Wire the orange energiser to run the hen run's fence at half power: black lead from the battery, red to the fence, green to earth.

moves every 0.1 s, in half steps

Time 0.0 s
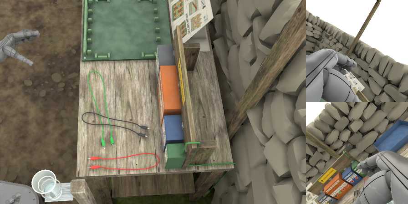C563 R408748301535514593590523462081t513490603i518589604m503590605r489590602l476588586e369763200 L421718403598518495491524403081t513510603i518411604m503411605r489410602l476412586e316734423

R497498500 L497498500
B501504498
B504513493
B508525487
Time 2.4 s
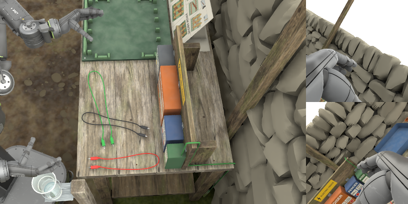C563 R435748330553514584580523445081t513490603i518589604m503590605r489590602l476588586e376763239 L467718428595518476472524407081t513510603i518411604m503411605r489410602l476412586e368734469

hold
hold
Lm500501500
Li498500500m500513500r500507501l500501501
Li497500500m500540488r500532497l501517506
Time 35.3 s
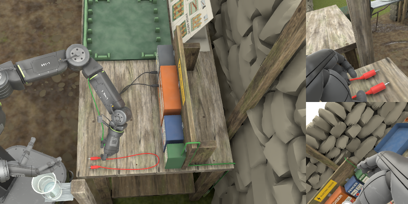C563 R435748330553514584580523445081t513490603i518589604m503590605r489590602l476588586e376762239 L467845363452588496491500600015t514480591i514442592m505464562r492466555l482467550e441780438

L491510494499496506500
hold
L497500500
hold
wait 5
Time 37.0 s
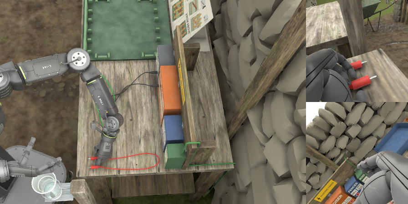C563 R435748330553514584580523445081t513490603i518589604m503590605r489590602l476588586e376762239 L459859361451587493487500599015t514480591i514442592m505464562r492466555l482467550e441786439

L497512500
hold
hold
hold
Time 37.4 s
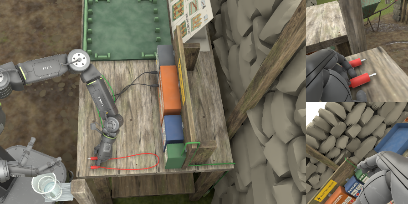C563 R435748330553514584580523445081t513490603i518589604m503590605r489590602l476588586e376762239 L459861361451587493487500599015t514480591i514442592m505464562r492466555l482467550e441787438

Lt501495500i501505500
hold
Li500505500
Lt500498500i500505500
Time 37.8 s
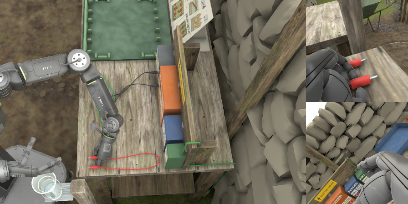C563 R435748330553514584580523445081t513490603i518589604m503590605r489590602l476588586e376762239 L459861361451587493487500599008t515475591i515447592m505464562r492466555l482467550e441787438

L497500500i500503500
Lt500498500i500499500
Lt500497500
Lt500497500
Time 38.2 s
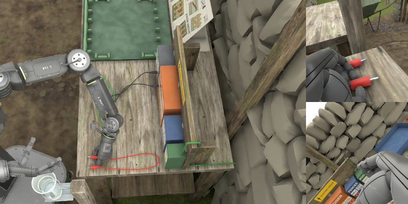C563 R435748330553514584580523445081t513490603i518589604m503590605r489590602l476588586e376762239 L459861361451587493487500599005t515473591i515447592m505464562r492466555l482467550e441787438

Lt500497500
Lt500496500
Lt500501499i500501499
Lt501492495i502510495m500500499r500500499l500500499
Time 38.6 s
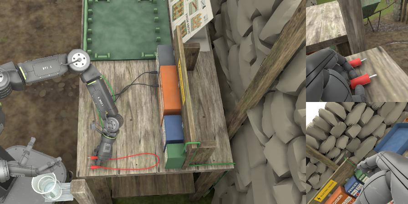C563 R435748330553514584580523445081t513490603i518589604m503590605r489590602l476588586e376762239 L458861361451587493487500599004t515471591i515447591m505464562r492466555l482467550e441787438

Lt502483489i504518489m500500497r500500497l501500498
Lt503478484i505521485
L503484500500506493500t503478485i504520487m500500497l501500498
L511458502497516482500t503480487i504519489m500500497r500500498l500500498
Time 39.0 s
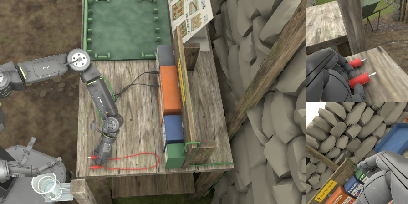C563 R435748330553514584580523445081t513490603i518589604m503590605r489590602l476588586e376762239 L459860361453588494489501599000t515469589i515449590m505464559r492466553l483467547e441787438

L518442505494528467500t502484491i503515492r500500498
L521448505491542452500t502489494i502511495m500500497r500500498l500500498
L523460506491550445500r500500498
L525470504493554441500m500500497r500500498l500499498
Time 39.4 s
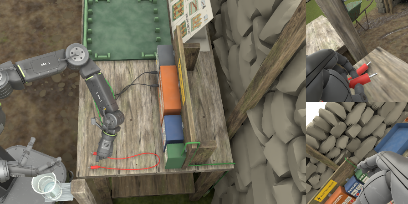C563 R435748330553514584580523445081t513490603i518589604m503590605r489590602l476588586e376762239 L464851362478598498515505599001t515470590i516449591m505464555r492466550l482467545e440782440

L529474507493554441500
L533476509496556442500t501489494m500499498r500499498
L536478509497556443500
L540482511497558443500
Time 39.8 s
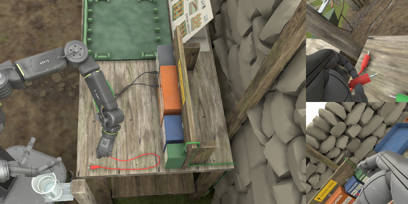C563 R435748330553514584580523445081t513490603i518589604m503590605r489590602l476588586e376762239 L471848363513599497548496588001t515470590i516449591m505463553r492466548l482466544e440779441

L542484512500558444500r499499499l500499499
L545486512501560446500
L548488513504560446500
L551490513504560446500
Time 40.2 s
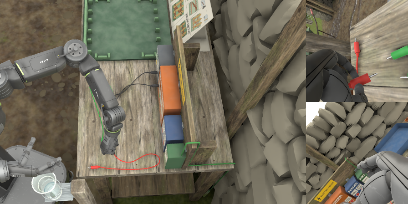C563 R435748330553514584580523445081t513490603i518589604m503590605r489590602l476588586e376762239 L481845365542590487572476565001t515470590i516449591m505463553r491465547l482465543e440778441

L554492514507560447500
L555494516508560448500
L556496514511562449500e504496492
L557498516513562449500e508496487
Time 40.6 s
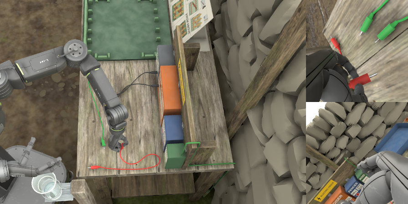C563 R435748330553514584580523445081t513490603i518589604m503590605r489590602l476588586e376762239 L492844367560574471579449534001t515470590i516449591m505463553r491465547l482465543e440778441

L559498515515564451500t501488493i501512493r500499499e506496488
L559500515517564451500t502485491i502515491
L558500513518564453500t502482489i503517489
L558502513521564454500t503480487i504519487
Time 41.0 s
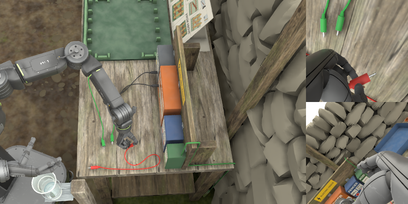C563 R435748330553514584580523445081t513490603i518589604m503590605r489590602l476588586e376762239 L503844369565560453567426499001t515469590i515449591m505463553r491464547l482465543e441777439

L556504514522564455500t504478485i505521485
L555506513526564457500t504476482i505523482
L554506511527562459500
L551506511530562459500
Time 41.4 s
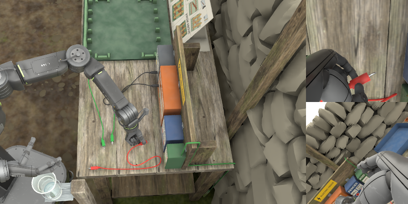C563 R435748330553514584580523445081t513490603i518589604m503590605r489590602l476588586e376762239 L513845371558552437539415465000t516469590i515449591m505463553r491464547l482465543e443779436

L546506510530558462500
L536506506526552467500
L529506504520540476500
L527508503514524485500
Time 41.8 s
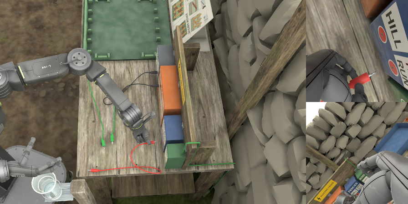C563 R435748330553514584580523445081t513490603i518589604m503590605r489590602l476588586e376762239 L519847372547553429509417445000t516469590i515449591m505463553r491464547l482465543e444780433

L521506502509512491500t503480486i505520486m500499499
Lt502484490i504516490m500499498r500499499l500499499
Lt501489493i503512493
Lt500490494i502511494
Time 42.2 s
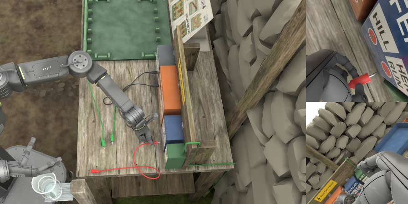C563 R435748330553514584580523445081t513490603i518589604m503590605r489590602l476588586e376762239 L522847372546554429506419442002t516469590i517449591m505462551r491463546l481464542e445781431

Lt501490494m500500501
hold
hold
hold
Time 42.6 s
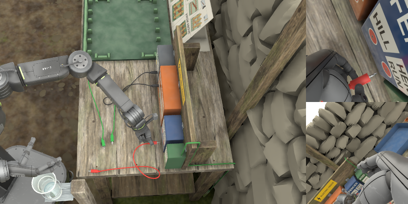C563 R435748330553514584580523445081t513490603i518589604m503590605r489590602l476588586e376762239 L522847372546553429506418442002t515470590i515450591m505462552r491463546l481464542e445781431

hold
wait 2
L507496500
L517496500499500498500
L520496501
